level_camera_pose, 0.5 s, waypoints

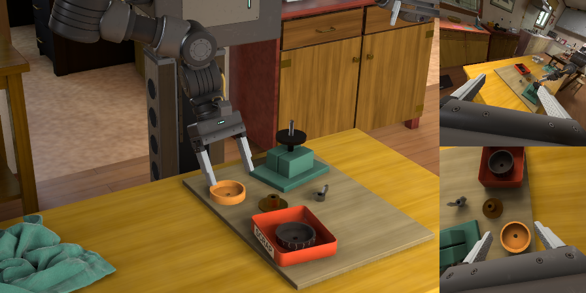R 22 739 1336, 30 87 -38, -79 1 -61, 88. L 457 507 1615, -34 30 -89, -94 -11 32, 110. Base. Camera 812, 0 45 89, 100 0 0
R505685584530587462421501439088 L614627654466530411406489532110 B500500500

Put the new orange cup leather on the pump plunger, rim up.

R504688586527588461418500443088
